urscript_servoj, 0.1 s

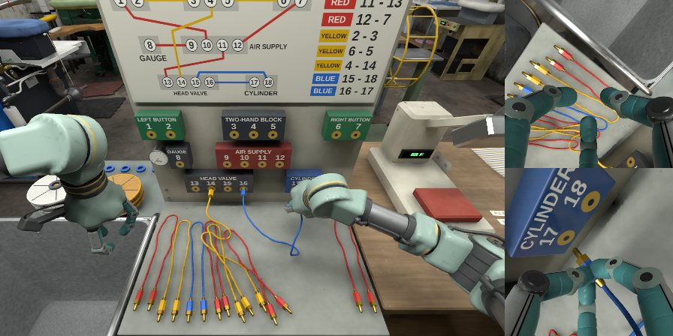R joints 55 33 -67 109 57 -96 -91, 597 -132 993, 65 8 -76, -75 -10 -65, 2, tips 0 -3 142, 11 4 145, -12 5 145. L joints 89 57 -84 127 132 -125 3, 404 288 1099, 4 13 -99, 34 93 14, 27, tips 0 21 147, 19 -11 147, -19 -11 146. Torso joints 486. Base. Head 0 40. Camera 111 1 1531, 76 0 -65, 0 -100 0
servoj([0.9560, 0.5817, -1.1673, 1.9051, 0.9890, -1.6684, -1.5924]) # right
rq_move(251) # right
set_thumb([0.000, -0.003, 0.142]) # right
set_index([0.011, 0.004, 0.145]) # right
set_middle([-0.012, 0.005, 0.145]) # right
servoj([1.5598, 0.9943, -1.4663, 2.2118, 2.3005, -2.1885, 0.0565]) # left
rq_move(206) # left
set_thumb([0.000, 0.021, 0.147]) # left
set_index([0.019, -0.011, 0.147]) # left
set_middle([-0.019, -0.011, 0.146]) # left
set_torso([0.486])
set_base([0.000, 0.000, 0.0000])
set_head([0.0019, 0.7030])

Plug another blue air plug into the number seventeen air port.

servoj([0.9568, 0.5610, -1.1673, 1.8666, 0.9440, -1.6573, -1.5814]) # right
rq_move(255) # right
set_thumb([0.000, 0.004, 0.138]) # right
set_index([-0.006, -0.004, 0.134]) # right
set_middle([0.004, -0.002, 0.135]) # right
rq_move(205) # left
set_thumb([0.000, 0.022, 0.147]) # left
set_index([0.019, -0.012, 0.147]) # left
set_middle([-0.018, -0.011, 0.146]) # left
set_base([0.000, 0.000, -0.0001])
